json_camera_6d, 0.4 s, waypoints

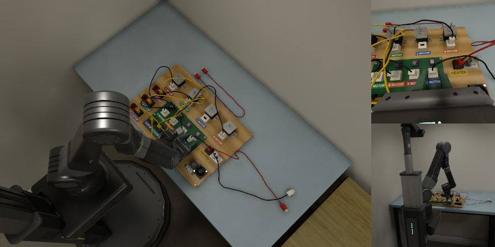R 14 62 1251, 56 -15 81, 66 67 -34, 30. Base. Camera 1237, -7 -37 -93
{"arm": {"position": [0.014, 0.062, 1.251], "rotation": [0.495, -0.730, -0.472, 0.663, 0.668, -0.337], "gripper": 0.030}, "base": [0.000, 0.000, 0.000]}

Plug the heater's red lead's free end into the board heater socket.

{"arm": {"position": [0.026, 0.067, 1.202], "rotation": [0.264, -0.879, -0.396, 0.818, 0.422, -0.392], "gripper": 0.030}, "base": [0.000, 0.000, 0.000]}
